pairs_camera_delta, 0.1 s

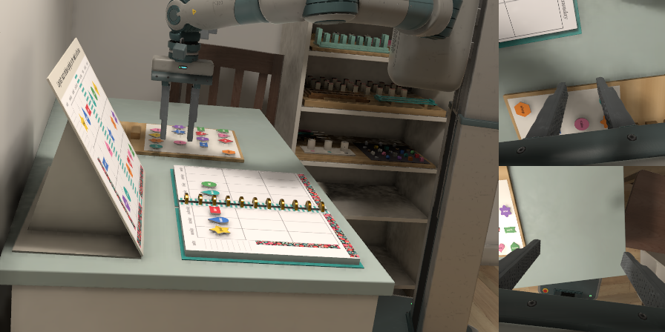R -111 -364 2055, -11 95 28, 12 -27 96, 128. L -159 -70 1660, -11 95 28, -99 -7 -15, 46. Base. Camera 478, 11 -95 -28

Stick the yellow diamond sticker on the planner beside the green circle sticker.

R: position x=+0 y=+0 z=+0 rotation rx=-0.1 ry=+0.0 rz=+0.1 | L: position x=-24 y=-19 z=+56 rotation rx=+0.4 ry=+0.4 rz=+0.2 | base forward=+0 left=+0 turn_left=+0.0
